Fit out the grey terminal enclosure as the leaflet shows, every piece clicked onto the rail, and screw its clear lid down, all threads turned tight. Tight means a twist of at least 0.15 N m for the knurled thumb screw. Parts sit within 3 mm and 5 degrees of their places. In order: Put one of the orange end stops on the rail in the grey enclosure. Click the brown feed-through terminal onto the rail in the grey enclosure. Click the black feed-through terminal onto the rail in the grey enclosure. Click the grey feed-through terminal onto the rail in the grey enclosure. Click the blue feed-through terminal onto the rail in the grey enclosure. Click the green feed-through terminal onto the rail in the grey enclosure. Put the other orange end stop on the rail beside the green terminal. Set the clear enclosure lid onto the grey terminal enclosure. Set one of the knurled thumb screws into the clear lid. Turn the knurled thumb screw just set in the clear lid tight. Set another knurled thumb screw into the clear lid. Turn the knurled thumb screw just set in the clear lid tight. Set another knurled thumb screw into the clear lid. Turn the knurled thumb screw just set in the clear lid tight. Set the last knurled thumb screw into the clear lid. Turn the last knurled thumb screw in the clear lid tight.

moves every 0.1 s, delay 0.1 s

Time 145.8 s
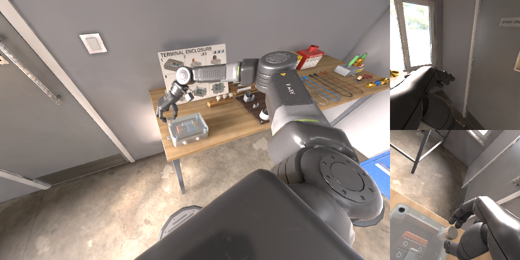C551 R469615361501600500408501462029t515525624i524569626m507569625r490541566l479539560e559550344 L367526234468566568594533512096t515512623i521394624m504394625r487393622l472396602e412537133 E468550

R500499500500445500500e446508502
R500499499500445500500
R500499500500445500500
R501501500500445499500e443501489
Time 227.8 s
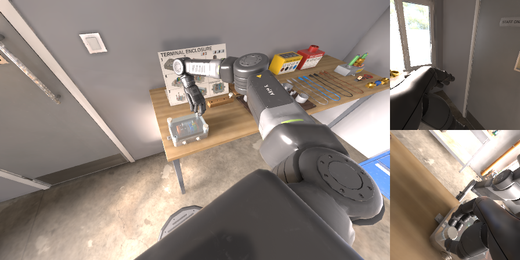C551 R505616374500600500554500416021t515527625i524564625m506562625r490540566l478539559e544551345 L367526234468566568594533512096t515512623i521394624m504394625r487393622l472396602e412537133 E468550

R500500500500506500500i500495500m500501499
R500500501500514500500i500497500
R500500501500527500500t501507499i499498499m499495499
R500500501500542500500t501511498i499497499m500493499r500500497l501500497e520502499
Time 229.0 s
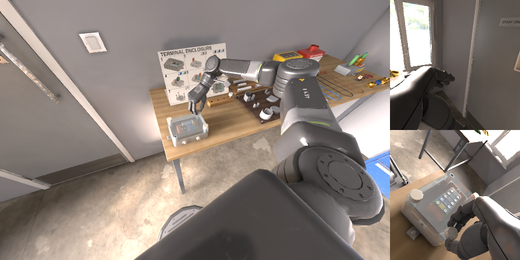C551 R505615374501600499414500450017t514528624i524561625m506560626r490540560l479539554e577551339 L367525234468566568594533512096t515512623i521394624m504394625r487393622l472396602e412537133 E468550

R502500501501548500500l500501498
R501500501501542500500
R501500500501538500500i499492498r499501499l500501499
R501499500501534500500
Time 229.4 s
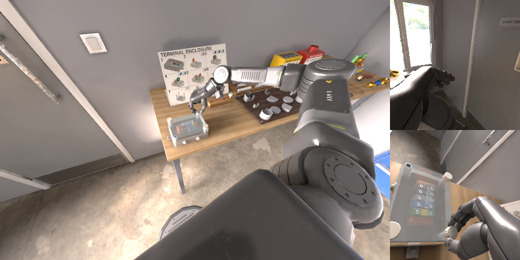C551 R505616375500600499401500517017t515529624i523562625m506560625r491541557l479540552e591548332 L367526234468566568594533512096t515512623i521394624m504394625r487393622l472396602e412537133 E468550

R501500500500532500500
R501500500500531499500t501512497m500491497r500502499
R501500500500533499500e496494502
R501500500501537499500
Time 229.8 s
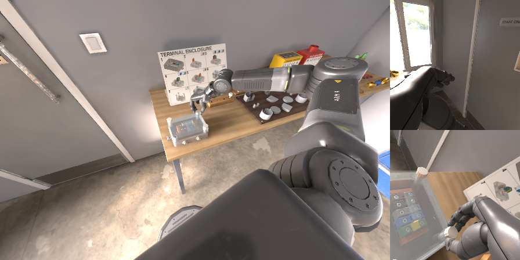C551 R505616375500600499420500559017t515529624i524562625m506561625r490542557l478541551e593546330 L367526234468566568594533512096t515512623i521394624m504394625r487393622l472396602e412537133 E468550

R501500500501542499500
R501500500500548499500
R501500500500553499500
R501500500500556498500e457495522
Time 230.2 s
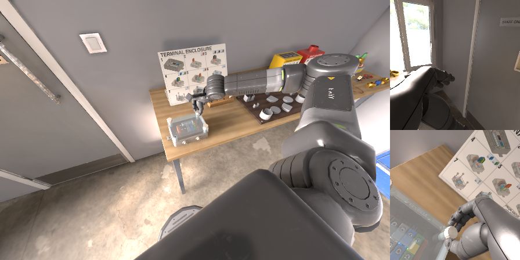C551 R505616375499600499466501594017t515529624i524561625m506560626r490543556l478541551e588545333 L367526234468566568594533512096t515512623i521394624m504394625r487393622l472396602e412537133 E468550

R501500500500557498500
R501500499500557498500
R501500499500549498500t500512497i499494498e456502514
R501499499500528499500t500513497i499493498m500492496
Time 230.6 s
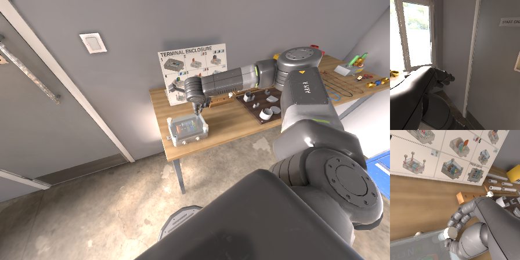C551 R506616375499600499544501590017t515528624i524561625m506560625r490543556l478541551e570545342 L367526234468566568594533512096t515512623i521394624m504394625r487393622l472396602e412537133 E468550

Rt499512497i499494498
Rt499510498m500493497
Rt500511497
Ri499495498
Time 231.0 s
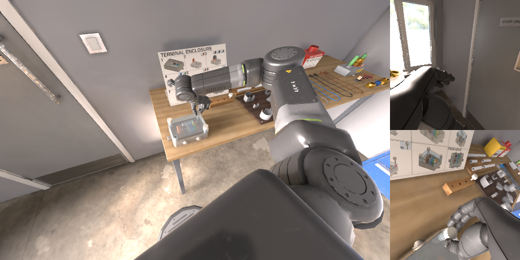C551 R506616375500600500565501576017t515528624i524561625m506560625r490543556l478541551e564545343 L367526234468566568594533512096t515512623i521394624m504394625r487393622l472396602e412537133 E468550

R500500500500498499500t500505499i499498500m500497499
R500500500500496499500t500499500i500501500m500501500
R500499500500490500500i500501500
R501500500500482501500t500498500i500502500m500501500
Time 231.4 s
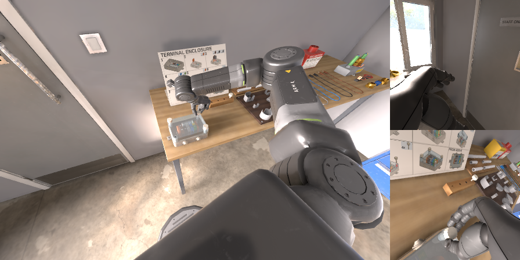C551 R506616375501600500564500577019t515527625i524562626m506561626r490543556l478541551e563545343 L367526234468566568594533512096t515512623i521394624m504394625r487393622l472396602e412537133 E468550

R500500501500467501500t500497500i500502500m500502500
R500500502500453501500t500495500i500504500m500505500e539498486
R500499501500445500500t500497500i500505500m500508500r500500503l500499504
R500499500500443500500t499500500i499504500m500506500r500499504l500499503
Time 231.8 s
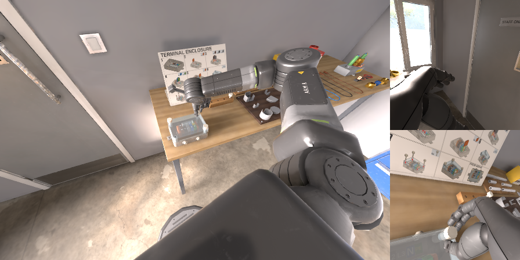C551 R505617375500600499525501597025t515524625i525565626m506563626r490543556l478541551e574545340 L367526234468566568594533512096t515512623i521394624m504394625r487393622l472396602e412537133 E468550

R500499501500448501500t500502500r500498507l500498506
R500499502500452501500e529499482
R499500502500457501500r500500503l501499504
R499500501500462501500r500500502
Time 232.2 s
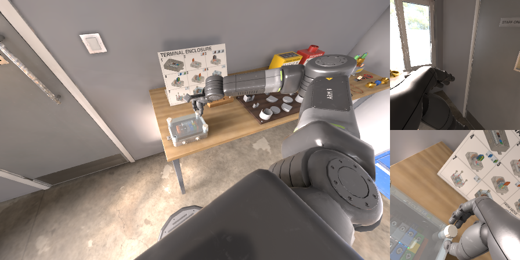C551 R505616375501600499453501588030t515524625i524569626m506569626r490541563l478539557e589546332 L367526234468566568594533512096t515512623i521394624m504394625r487393622l472396602e412537133 E468550

R499500501500466501500r500500502l501500502e506497495
R499499502500467501500
R499499502500467500500r500499501e500505501
R499500501500466500500r500499501
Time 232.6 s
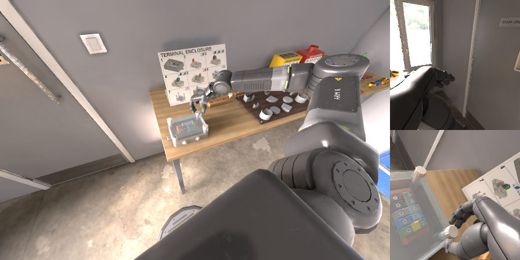C551 R505616375500600500416500554029t515525625i524569626m506569626r490541565l479539559e592545330 L367526234468566568594533512096t515512623i521394624m504394625r487393622l472396602e412537133 E468550

R499500500500464500500
R499499501500463501500
R499500500500458501500
R498500500500453500500
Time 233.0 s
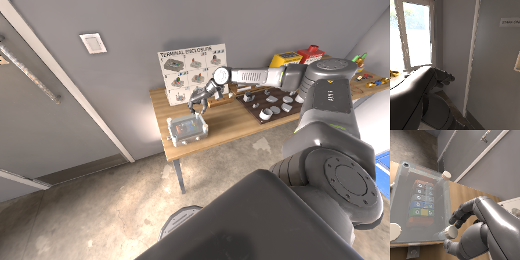C551 R505616375500600500400500507029t515525625i524569626m506569626r490540566l479539560e589548333 L367526234468566568594533512096t515512623i521394624m504394625r487393622l472396602e412537133 E468550

R498500500500448500500e461507520
R499500500500445500500
R499500500500443500500e446503520
R499500499500443500500
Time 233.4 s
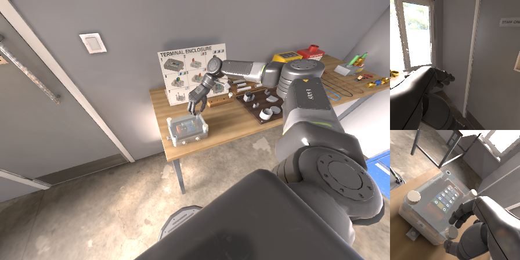C551 R505616375500600500420500440029t515525625i524569626m506569626r490540566l479539560e575552340 L367526234468566568594533512096t515512623i521394624m504394625r487393622l472396602e412537133 E468550

R500499500500442500500
R501500500500442499500e448500508
R501499500500457499500
R501499501501479499500
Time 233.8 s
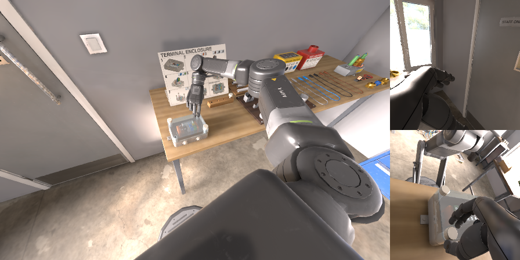C551 R505617374499600499489499401029t515525625i524569626m506569626r490540566l479539560e553553345 L367526234468566568594533512096t515512623i521394624m504394625r487393622l472396602e412537133 E468550

R502500501501494499500
hold
hold
hold
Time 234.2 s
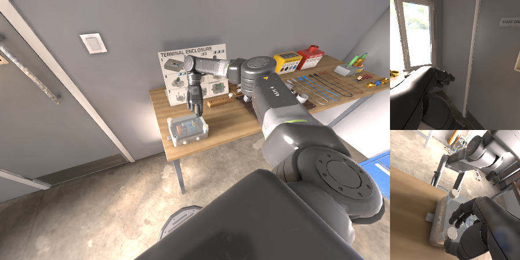C551 R505616374499600500508500400029t515525625i524569626m506569626r490540566l479539560e549553345 L367526234468566568594533512096t515512623i521394624m504394625r487393622l472396602e412537133 E468550

Rt500501500i500499500m500498500
R500500500500501500500t500506500i500494500m500494500
R500500500500502500500
R501500500500503500500t500502500i500494500m500494500
Rt500500499i500494500m500494500
